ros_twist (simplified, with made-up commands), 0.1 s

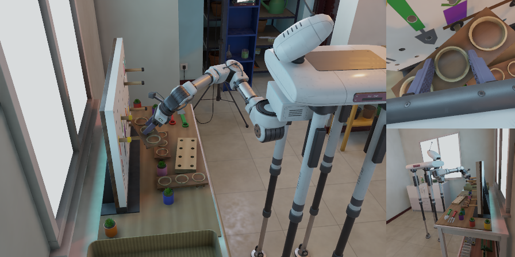R 754 -98 270, 66 -11 -74, -16 -99 1, 57. Base. Camera 679 1201 1116, -8 -83 -55, -100 9 0

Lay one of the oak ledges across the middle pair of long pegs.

twist: {linear: {x: 0.091, y: -0.217, z: -0.015}, angular: {x: 0.02, y: 0.01, z: -0.60}}
gripper: {position: 0.047}
cmd_vel: {linear: {x: 0.000, y: 0.000}, angular: {z: 0.00}}
